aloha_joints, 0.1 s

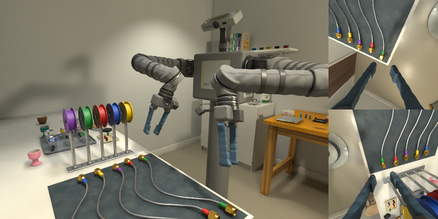R joints 96 12 -103 98 -138 110 -35, 529 -26 141, 27 -23 -93, 96 -3 28, 40. L joints 77 59 -81 115 -156 117 -68, 525 344 139, 24 25 -94, -96 -8 -26, 40. Camera 1012 597 407, -65 -73 -21, -75 67 0
[1.342, 1.028, -1.405, 2.007, -2.720, 2.042, -1.194, 0.32, 1.675, 0.212, -1.801, 1.714, -2.405, 1.913, -0.609, 0.33]

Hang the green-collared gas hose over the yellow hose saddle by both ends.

[1.360, 0.987, -1.576, 1.932, -2.760, 1.904, -1.092, 0.32, 1.607, 0.158, -1.883, 1.615, -2.458, 1.874, -0.625, 0.33]
